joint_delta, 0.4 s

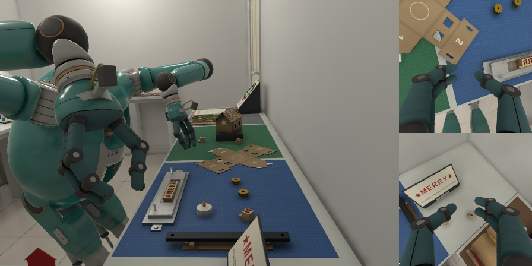R joints 94 120 -62 110 -100 69 -43, 497 -564 227, 50 -37 -79, -45 -89 13, 33, tips 0 -26 145, 12 25 147, -12 25 147. L joints 111 59 -75 142 -110 80 18, 385 50 81, 34 -21 -91, -10 -98 19, 32, tips 0 25 145, 12 -24 147, -12 -24 146. Torso joints 385. Base. Camera 691 -855 379, -27 93 -26, 96 26 -6

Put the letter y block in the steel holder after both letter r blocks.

R498499498501498499502501t500500500i500500499m500500499 L453670543497662528676499t500500500i500500500m500500500 T501
